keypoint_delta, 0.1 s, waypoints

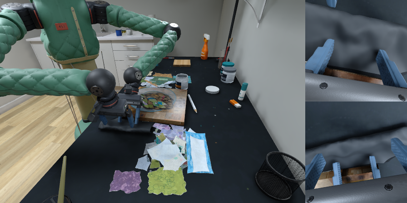R -163 388 459, 4 98 21, -98 0 19, 108. L -135 425 516, -13 78 -61, -98 0 21, 70. Camera 1201, -3 53 84, 100 5 0

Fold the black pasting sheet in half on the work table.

R523499494502498504502499503 L499500499497501501506500499
